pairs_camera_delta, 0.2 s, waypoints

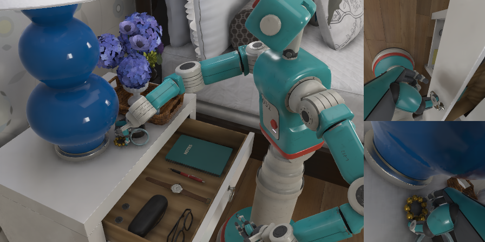R -188 59 1019, -12 85 51, -69 -44 57, 24, tips 10 8 82, 10 53 83, 4 29 44, -6 27 39, -14 25 36. L 151 270 877, -55 -50 67, 0 -80 -60, 14, tips 10 -14 82, 10 -48 83, 4 -29 49, -6 -27 43, -14 -26 39. Camera 812, 0 -80 -60

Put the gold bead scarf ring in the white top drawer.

R: position x=+0 y=-4 z=-3 rotation rx=+0.1 ry=+0.4 rz=+0.3 grip=-15 thumb thumb_x=+0 thumb_y=+8 thumb_z=-1 index index_x=+1 index_y=-8 index_z=-1 middle middle_x=+0 middle_y=+0 middle_z=-1 ring ring_x=+0 ring_y=+1 ring_z=+0 little little_x=+0 little_y=+1 little_z=-1 | L: position x=+0 y=+0 z=+0 rotation rx=-0.1 ry=+0.0 rz=+0.0 grip=-1 thumb thumb_x=+1 thumb_y=+0 thumb_z=+0 index index_x=+0 index_y=+0 index_z=+0 middle middle_x=+0 middle_y=+0 middle_z=+0 ring ring_x=+0 ring_y=+0 ring_z=+0 little little_x=+0 little_y=+0 little_z=+0
